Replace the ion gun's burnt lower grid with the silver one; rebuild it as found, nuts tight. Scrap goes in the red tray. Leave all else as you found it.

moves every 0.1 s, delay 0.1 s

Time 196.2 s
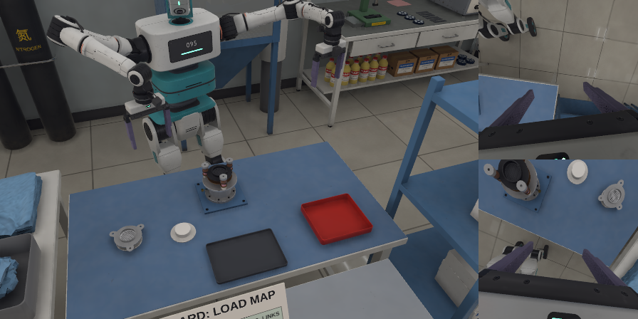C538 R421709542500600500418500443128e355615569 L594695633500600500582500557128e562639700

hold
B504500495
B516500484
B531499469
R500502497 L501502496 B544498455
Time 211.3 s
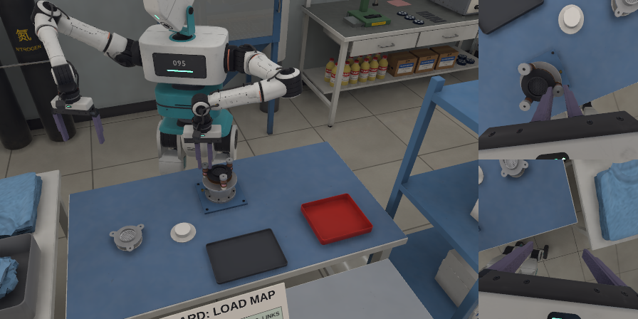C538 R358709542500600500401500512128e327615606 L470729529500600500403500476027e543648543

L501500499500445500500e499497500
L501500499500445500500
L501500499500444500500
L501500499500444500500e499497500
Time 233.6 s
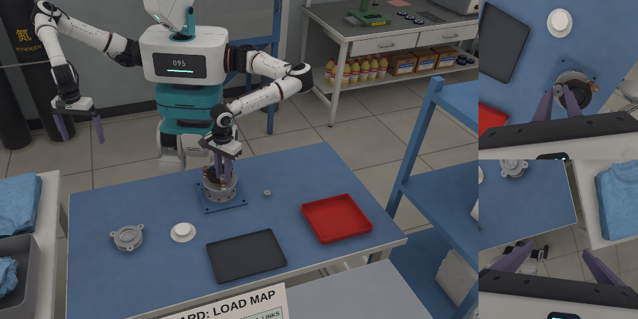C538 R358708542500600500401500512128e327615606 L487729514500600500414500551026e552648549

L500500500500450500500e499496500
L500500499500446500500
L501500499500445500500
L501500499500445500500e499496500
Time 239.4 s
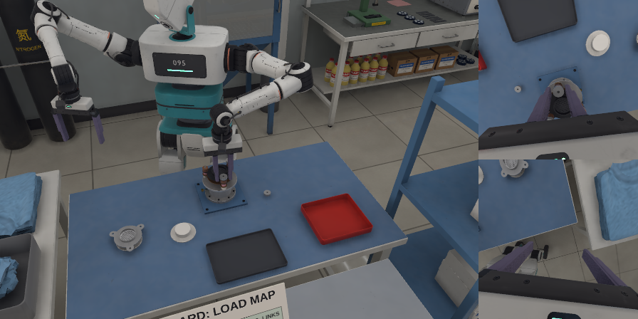C538 R358709542500600500401500512128e327615606 L487729514500600500400500501036e552647549

L500500500500511500500
hold
hold
L500500500500499500464
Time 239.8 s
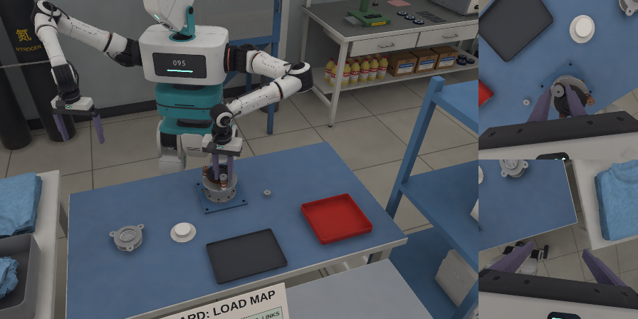C538 R358708542500600500401500512128e327615606 L488729513500600500402500520036e552647549

hold
L500500500500500500500
hold
hold
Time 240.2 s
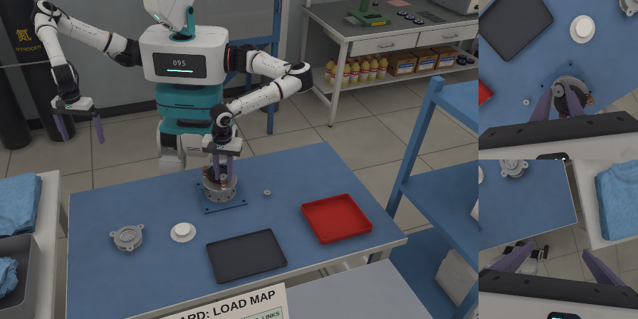C538 R358708542500600500401500512128e327615606 L487729513500600500402500519025e552647549

hold
L500500500500496500500
L500500500500477500500
L500500500500456500500
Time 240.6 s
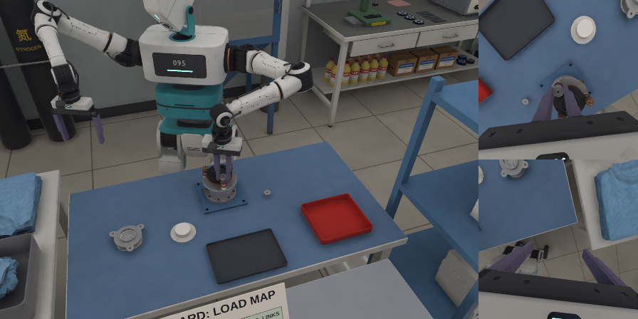C538 R358708542500600500401500512128e327615606 L487729513500600500400500504025e552647549

L500500500500447500500e499496500
L501500500500446500500
L501500500500445500500
L501500500500445500500e500496501
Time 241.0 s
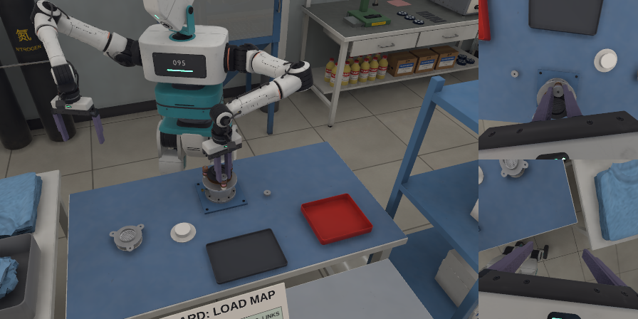C538 R358709542500600500401500512128e327615606 L487729513500600500429500430025e552646549

L501500500500445500500
L501500500500445500500
L501500500500445500500e500495501
L501500500500445500500
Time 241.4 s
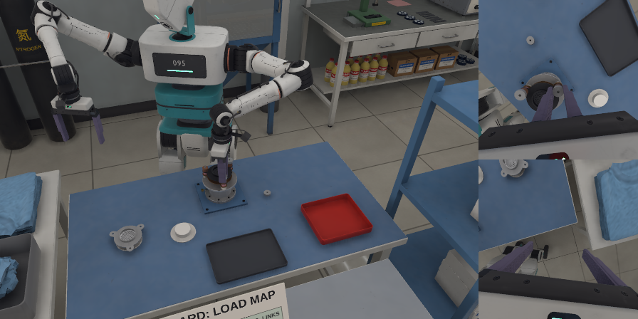C538 R358709542500600500401500512128e327615606 L487729513500600500505500400025e551644549

L501500500500445500500
L501500500500445500500e498495500
L501500500500446500500
L501500500500445500500
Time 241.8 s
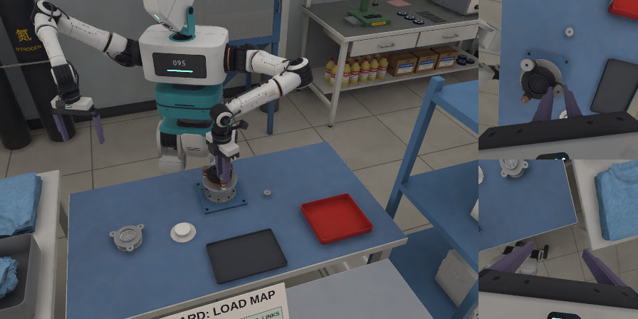C538 R358708542500600500401500512128e327615606 L487729513500600500577500436025e551642549

L501500500500445500500e499494501
L501500500500445500500
L501500500500445500500
L500500500500445500500e498495500
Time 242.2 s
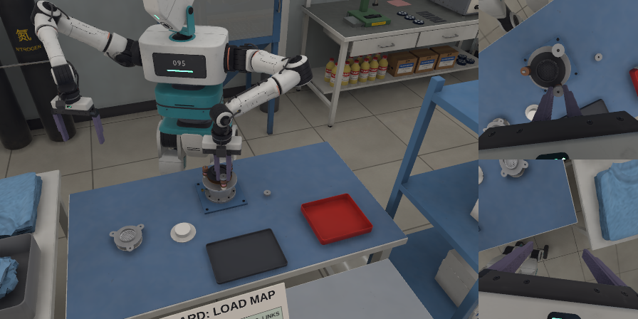C538 R358709542500600500401500512128e327615606 L487729513500600500599500515025e550641549

L500500500500446500500
L500500500500446500500
L500500500500445500500e499494501
L500500500500445500500
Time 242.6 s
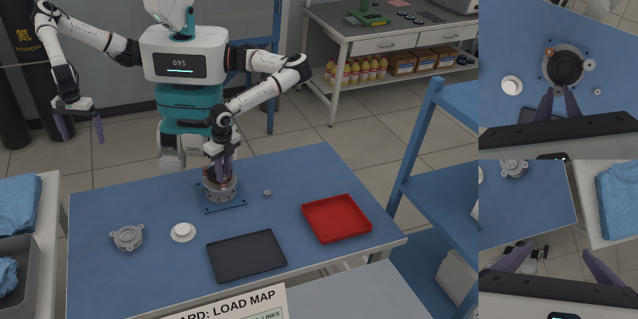C538 R358708542500600500401500512128e327615606 L487729513500600500555500583025e549639549

L500500500500445500500e498493501
L500500500500449500500
L500500500500468500500
hold
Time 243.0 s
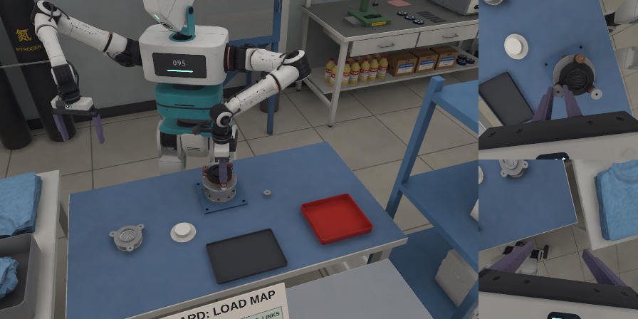C538 R358709542500600500401500512128e327615606 L487729513500600500490500599025e549637549

hold
hold
L500500500500500500511
hold
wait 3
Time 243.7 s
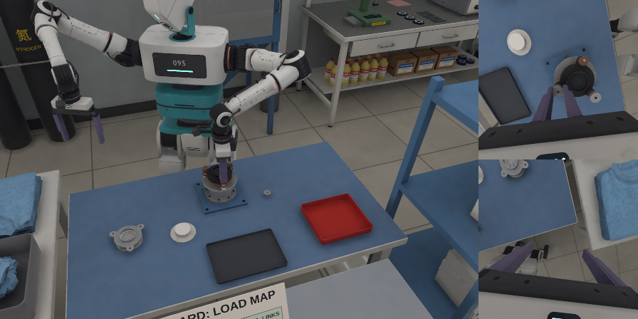C538 R358708542500600500401500512128e327615606 L487729513500600500488500599035e549637549

hold
L500500500500513500500
L500500500500535500500e501502500
L500500500500549500500
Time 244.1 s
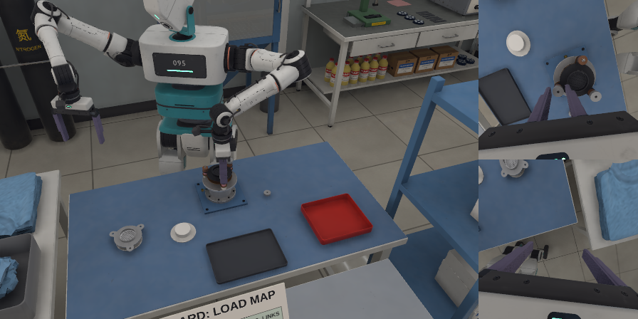C538 R358708542500600500401500512128e327615606 L487729513500600500504500600036e549637549

L500500500500554500500
L500500500500555500500e502504500
L500500500500555500500
L500500500500555500500
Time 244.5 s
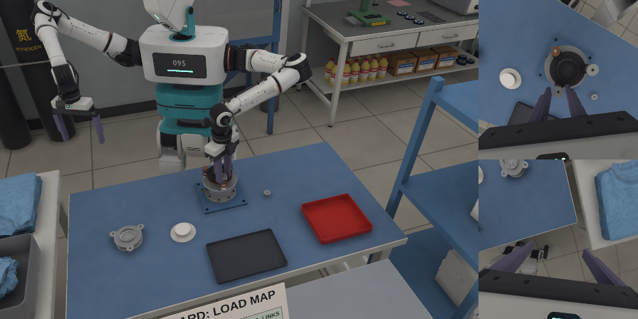C538 R358708542500600500401500512128e327615606 L487729513500600500576500565036e550639549

L500500500500554500500e502504500
L500500500500554500500
L500500500500555500500
L500500500500555499500e500504499
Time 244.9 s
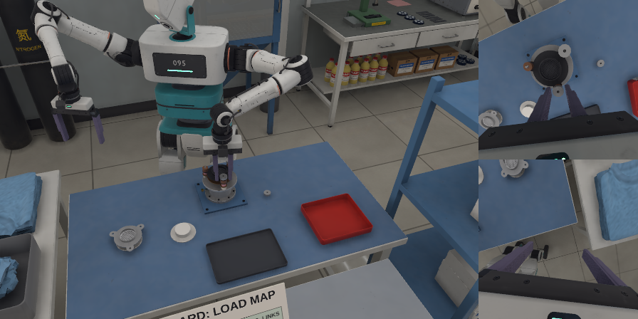C538 R358708542500600500401500512128e327615606 L487729513500600500599500488036e551642549

L500500500500555500500
L500500500500555500500e500500500
L501500500500554500500
L500500500500554500500
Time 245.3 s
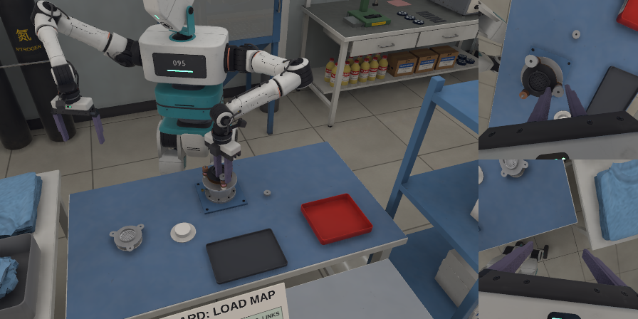C538 R358708542500600500401500512128e327615606 L487729513500600500557500418036e551643549

L500501500500555500500
L500500500499555500500e501503500
L500500500499555500500
L500499500500555500500e500501500
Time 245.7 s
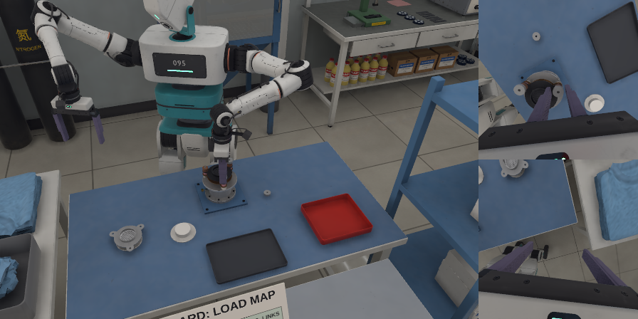C538 R358708542500600500401500512128e327615606 L487729513500600500477500403036e552645549

L500500500500554500500
L500500500500554500500
L500500500500555500500e501502500
L500500500500555500500
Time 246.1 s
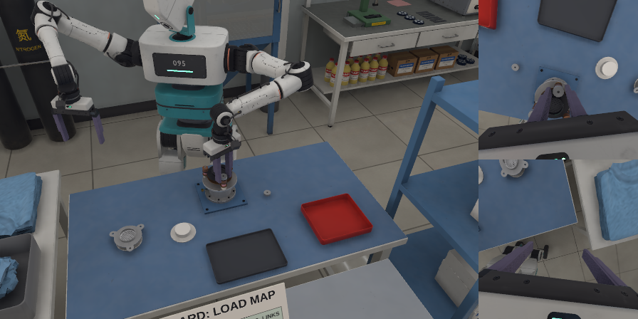C538 R358708542500600500401500512128e327615606 L487729514500600500413500451036e552646549

L500500500500555500500e500500500
L500501500500542500500
L500500500499520500500
hold
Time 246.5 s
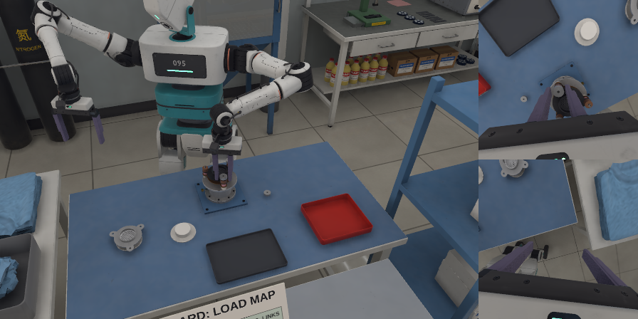C538 R358709542500600500401500512128e327615606 L487729513500600500402500518036e552647549

hold
hold
L500500500500500500464
hold
hold
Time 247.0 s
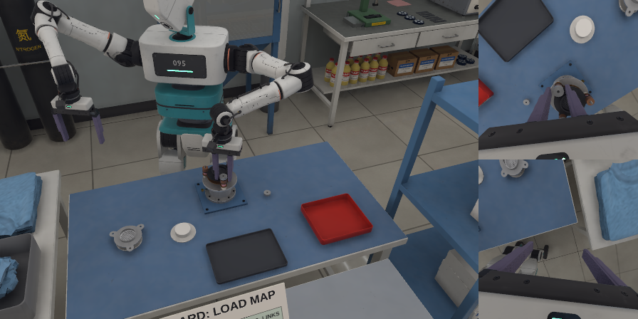C538 R358708542500600500401500512128e327615606 L487729514500600499402500519036e552647549

hold
hold
hold
L500500500501487500500
L500500500501465500500
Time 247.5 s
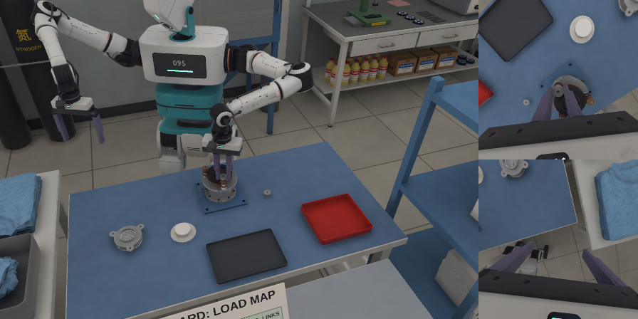C538 R358708542500600500401500512128e327615606 L487729514500600500401500517027e552647549

L500500500500450500500e499496500
L500500500500446500500
L500500500500446500500
L501500500500445500500e499497500
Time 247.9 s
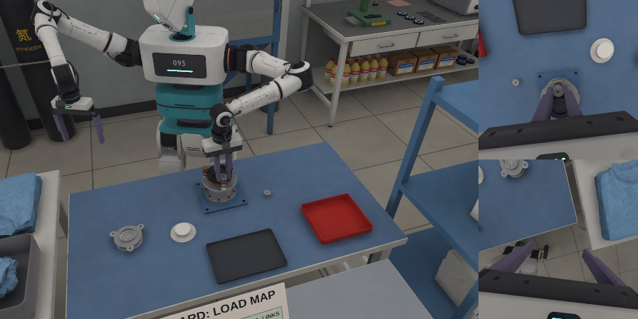C538 R358708542500600500401500512128e327615606 L487729514500600500416500446027e552646549

L501500500500445500500
L501500500500445500500e498495500
L501500500500445500500
L501500500500445500500
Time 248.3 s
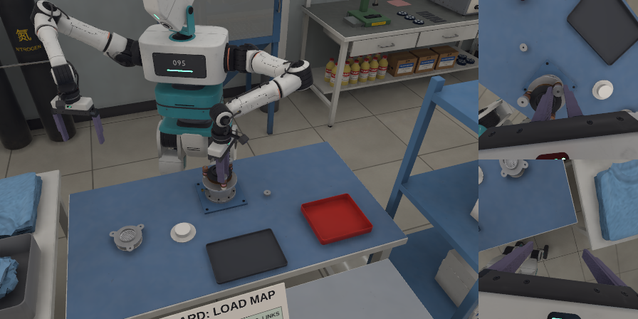C538 R358709542500600500401500512128e327615606 L487729513500600500484500401027e551644549

L501500500500445500500e498495500
L501500500500445500500
L501500500500445500500
L501500501500445500500e500496501
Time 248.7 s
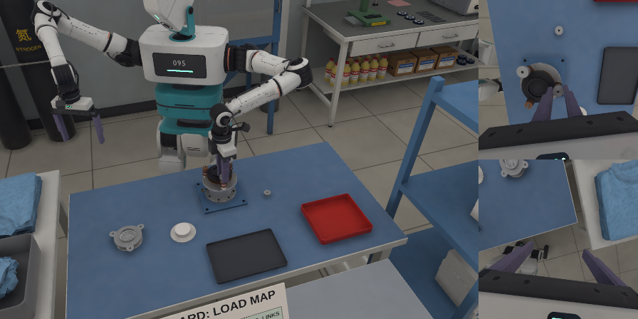C538 R358709542500600500401500512128e327615606 L487729513500600500562500422027e551643549

L501500501500446500500
L501500501500446500500
L501500501500445500500e499494501
L500500501500445500500
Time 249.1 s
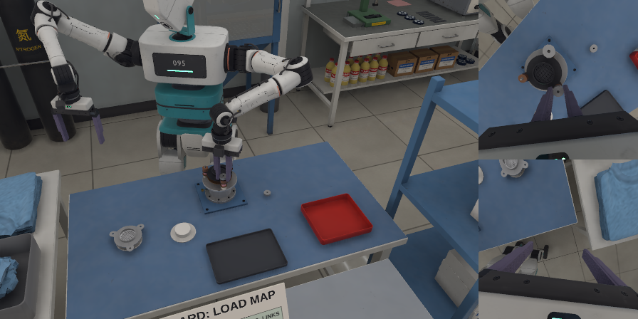C538 R358709542500600500401500512128e327615606 L487729513500600500600500494027e550641549

L500500501500445500500
L500500501500445500500e497494500
L500500501500445500500
L500500501500445500500
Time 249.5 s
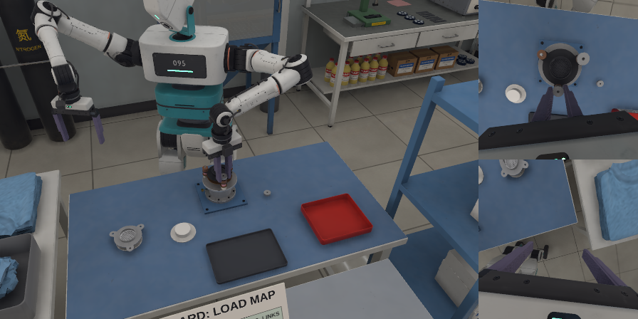C538 R358709542500600500401500512128e327615606 L487729513500600500571500570027e550639549

L500500501500446500500e497494500
L500500501500446500500
L500500500500457500500
L500500500500479500500
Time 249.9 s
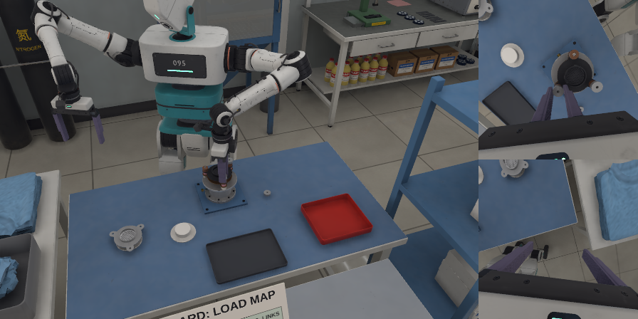C538 R358708542500600500401500512128e327615606 L488729513500600500499500600027e549637549

hold
hold
L500500500500501500510
hold
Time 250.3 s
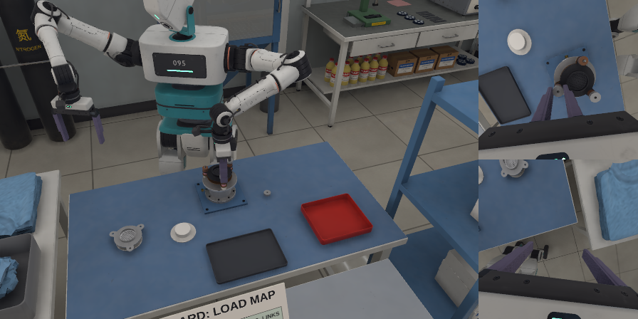C538 R358709542500600500401500512128e327615606 L488729513500600500488500599027e549637549

hold
hold
hold
hold
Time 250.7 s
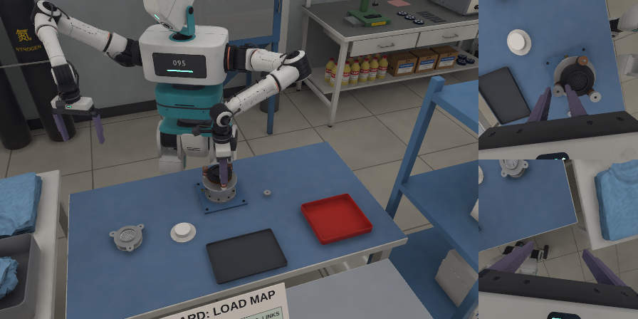C538 R358708542500600500401500512128e327615606 L488729513500600500489500599037e549637549

L500500500500503500500
L500500500500523500500e500499500
L500500500500544500500
L499500500500553500500
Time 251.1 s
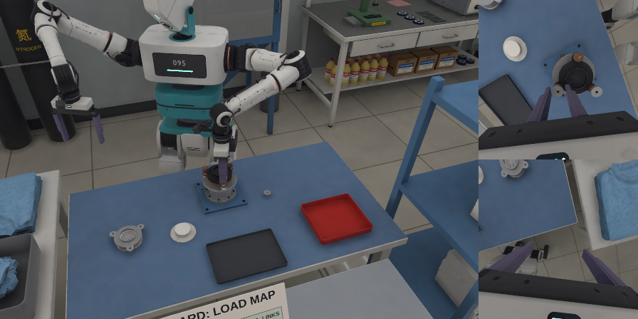C538 R358708542500600500401500512128e327615606 L487729513500600500523500597037e549637549

L500500500500554500500e502505500
L500500500500555500500
L500500500500555500500
L500500500500555500500e501503500
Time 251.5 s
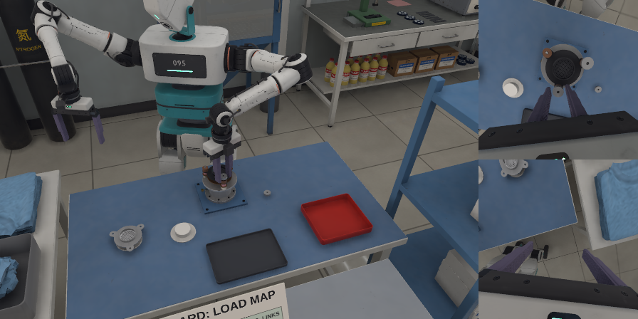C538 R358709542500600500401500512128e327615606 L487729513500600500588500548037e550640549

L500500500500555500500
L500500500500555500500
L500500500500554500500e500503499
L500500500500554500500
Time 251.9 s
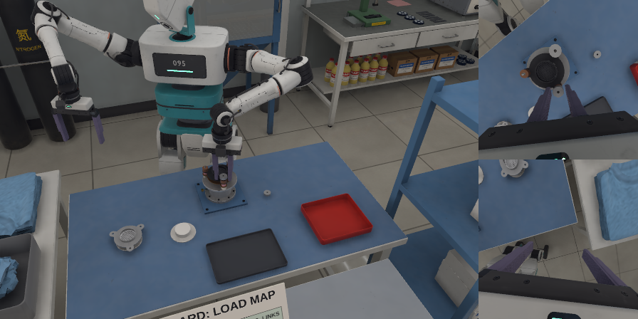C538 R358708542500600500401500512128e327615606 L487729514500600500595500467037e551642549

L500499500500555500500
L500500500500555499500e500504499
L500501500500555500500
L500500500500555500500e501502500
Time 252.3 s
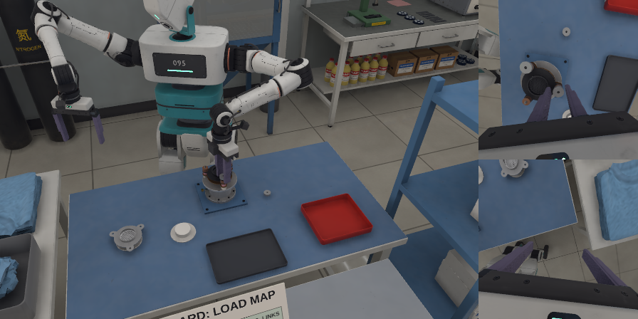C538 R358709542500600500401500512128e327615606 L487729514500600500539500408037e551644549

L501500500499554500500
L500500500499554500500
L500500500500555500500e500501500
L500500500500555500500
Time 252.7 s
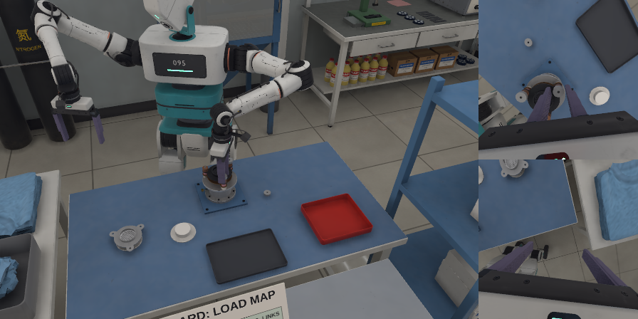C538 R358709542500600500401500512128e327615606 L487729514500600500458500409037e552645549

L500500500500555500500
L500500500500555500500e499502499
L500500499500551500500
L500500500500531500500
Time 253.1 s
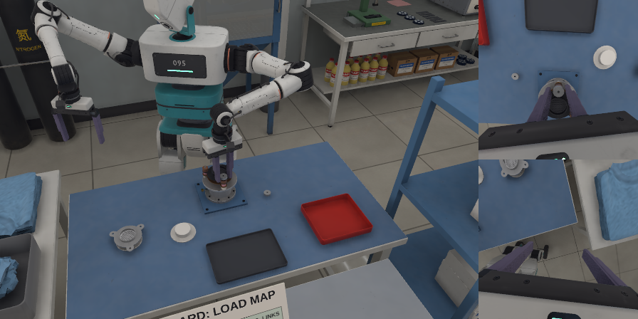C538 R358708542500600500401500512128e327615606 L487729513500600500405500469037e552646549

L500500500500511500500
hold
hold
L500500500500499500463
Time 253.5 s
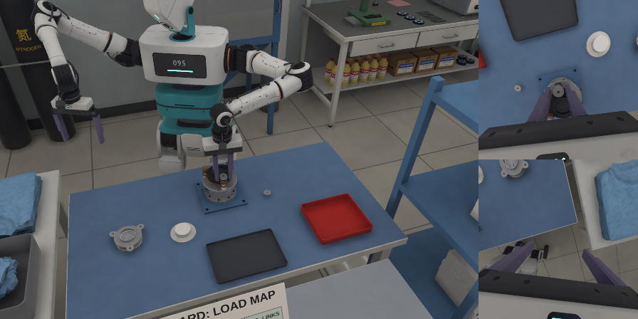C538 R358708542500600500401500512128e327615606 L487729513500600500402500478037e552646549

hold
hold
hold
hold
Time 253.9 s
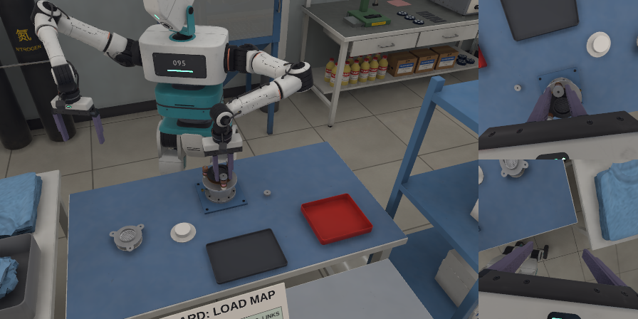C538 R358709542500600500401500512128e327615606 L487729513500600500403500478027e552646549

hold
L500500500500496500500
L500500500500477500500
L500500500500456500500e499496500
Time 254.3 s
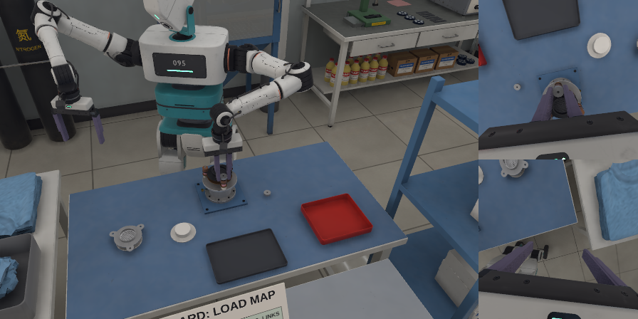C538 R358708542500600500401500512128e327615606 L487729513500600500407500463026e552646549

L500500500500447500500
L500500500500446500500
L500499500500445500500e498495500
L500499500500445500500
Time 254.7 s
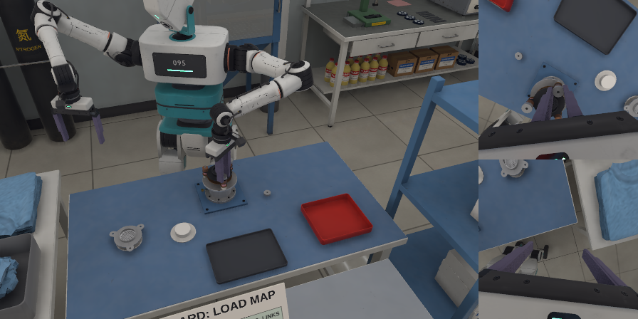C538 R358709542500600500401500512128e327615606 L487729513500600500464500407026e552645549

L500499500500445500500
L500499500500445500500e499497500
L500499500500445500500
L500499500500445500500e498494500
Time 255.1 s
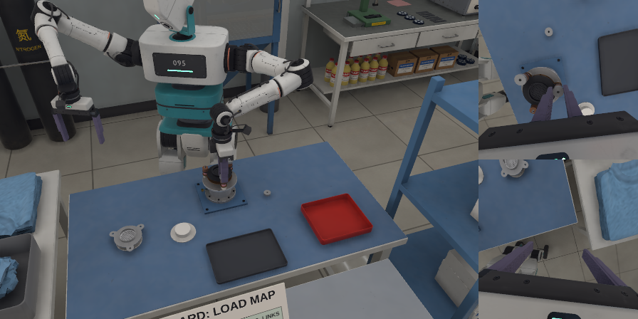C538 R358708542500600500401500512128e327615606 L487729513500600500545500411026e551644549

L500499500500446500500
L500499500500446500500
L500498500500445500500e499495501
L500498500500445500500
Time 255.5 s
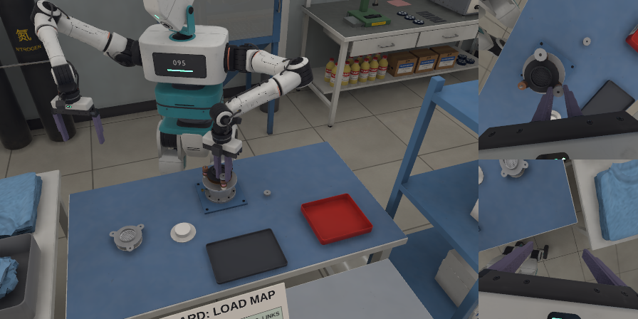C538 R358709542500600500401500512128e327615606 L487729513500600500596500473026e551642549

L500498500500445500500e499494501
L500498500500445500500
L500498500500445500500e499494501
L500498500500445500500
